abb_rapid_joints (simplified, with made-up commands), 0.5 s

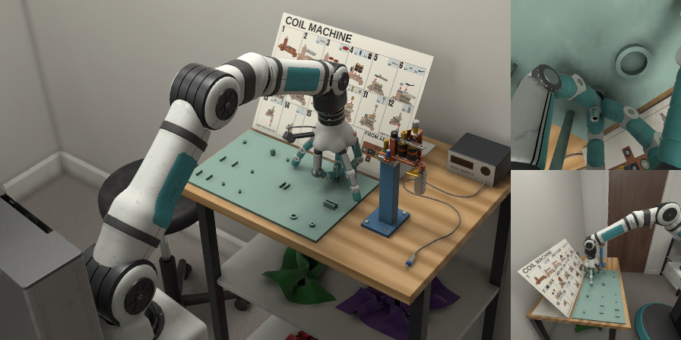R joints -7 43 74 -5 63 16, 707 64 16, 1 -7 -100, 99 -11 2, 7, tips 0 -11 133, 104 -34 136, 7 9 134, -7 9 133, -104 -34 136. Torso joints 529. Base. Camera -444 -944 1162, 54 60 -59, 71 -70 -6
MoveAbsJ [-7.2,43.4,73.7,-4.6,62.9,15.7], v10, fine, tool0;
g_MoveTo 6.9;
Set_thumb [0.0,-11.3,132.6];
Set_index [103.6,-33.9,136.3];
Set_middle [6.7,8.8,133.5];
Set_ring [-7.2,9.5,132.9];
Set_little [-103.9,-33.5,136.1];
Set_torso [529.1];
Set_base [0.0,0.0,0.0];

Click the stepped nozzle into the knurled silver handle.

MoveAbsJ [-7.2,42.2,73.0,-4.5,64.8,15.5], v40, fine, tool0;
g_MoveTo 0.0;
Set_thumb [0.0,-8.3,130.6];
Set_index [105.2,-34.4,135.2];
Set_middle [5.4,6.8,132.3];
Set_ring [-5.3,7.4,131.8];
Set_little [-105.0,-34.2,134.8];
Set_base [0.2,0.0,0.0];
